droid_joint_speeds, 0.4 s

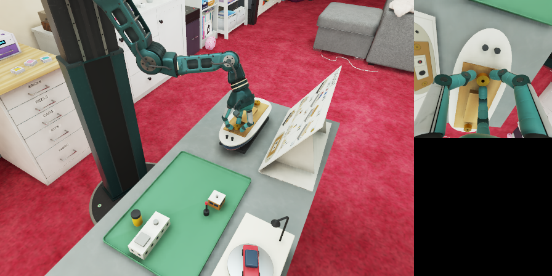R joints -42 19 80 -25 -70 -138, 446 270 880, -4 -1 -100, -100 -3 4, 30, tips 0 -24 152, 20 12 152, -20 12 152. Torso joints 786. Base. Camera 963 -355 1516, -56 51 -66, 67 74 1

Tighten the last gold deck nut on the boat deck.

[0.14, -0.07, 0.10, 0.71, 0.27, -1.23, 0.79, 0.000, 0.000, 0.000, 0.000, 0.000, 0.000, 0.000, 0.000, 0.000, 0.000, 0.000, 0.000, 0.000]
